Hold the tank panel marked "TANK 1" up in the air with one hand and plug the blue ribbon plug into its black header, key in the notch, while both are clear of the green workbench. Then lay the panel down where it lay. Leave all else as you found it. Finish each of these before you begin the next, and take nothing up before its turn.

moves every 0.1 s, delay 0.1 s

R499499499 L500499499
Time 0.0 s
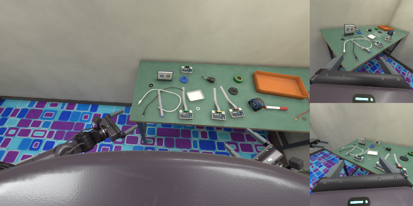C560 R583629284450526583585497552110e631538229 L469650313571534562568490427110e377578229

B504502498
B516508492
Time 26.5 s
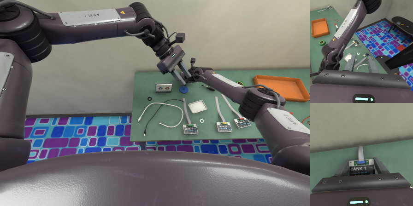C561 R554673402502577564600500497081e581585294 L533603335564565459443505418036e431538310

hold
hold
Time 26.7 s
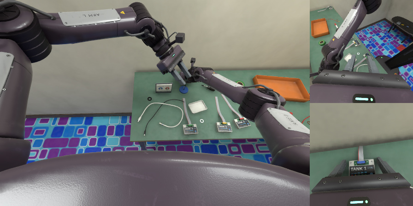C561 R554673402502577564600500497096e581585295 L533603335564565459443505418036e431538310

R500491497
R499478494
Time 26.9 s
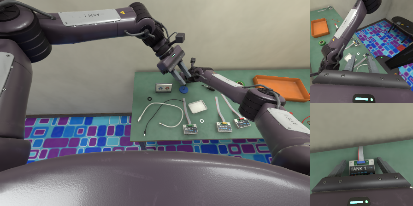C561 R554673402502577564600500497096e583585294 L533603335564565459443505418036e431538310

R500465490
R500457486
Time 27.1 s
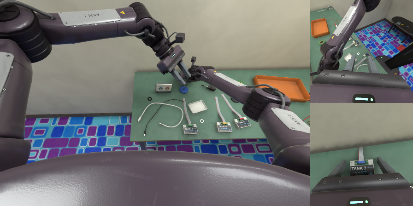C561 R554667401502577564600500497096e589582293 L533603335564565459443505418036e431538309

R499452485
R498451486
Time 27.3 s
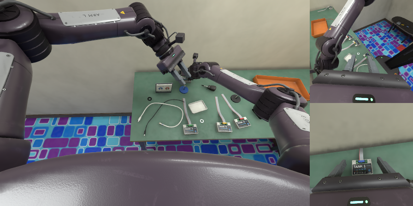C561 R554657398502576564600500497096e595578291 L533603335564565459443505418036e431538310

R499457487
R499465489
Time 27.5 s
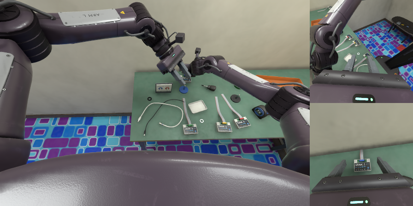C561 R554647395502576565600500497096e600575290 L533603335564565459443505418036e431538310

R499477492
R499489496
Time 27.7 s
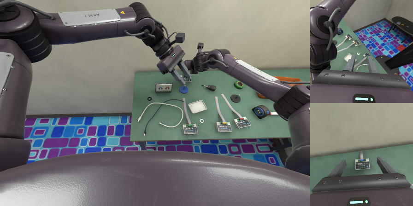C561 R554641393502576564600500497096e602574289 L533603335564565459443505418036e431538310

hold
hold
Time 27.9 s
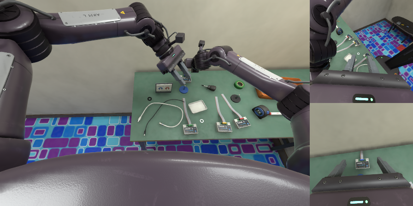C561 R554639393502577564600500497096e602574289 L533603335564565459443505418036e431538310

hold
hold
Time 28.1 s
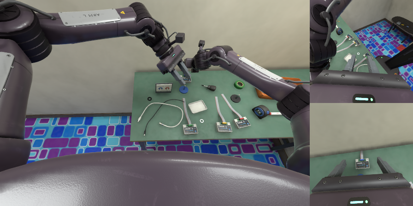C561 R554639393502577564600500497096e602574289 L533603335564565459443505418036e431538310

hold
R499500499
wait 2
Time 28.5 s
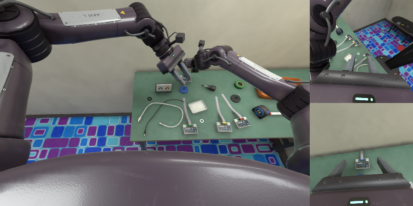C561 R554639393502577564600500497096e602574289 L533603335564565459443505418036e431538310

hold
hold
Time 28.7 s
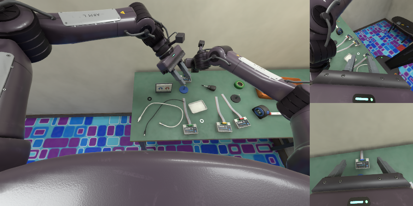C561 R554640393502577564600500497096e602574289 L533603335564565459443505418036e431538310

hold
hold
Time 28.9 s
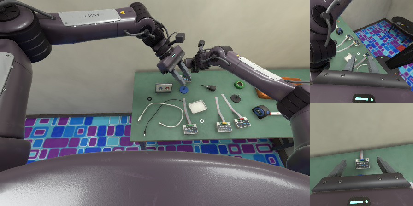C561 R554640393502577564600500497096e602574289 L533603335564565459443505418036e431538310

hold
hold
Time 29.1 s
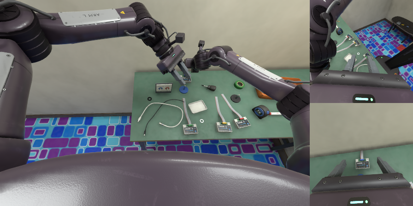C561 R554639393502577564600500497096e602574289 L533603335564565459443505418036e431538310

hold
hold
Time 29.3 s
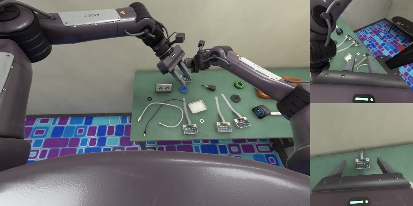C561 R554640393502577564600500497096e602574289 L533603335564565459443505418036e431538310

done
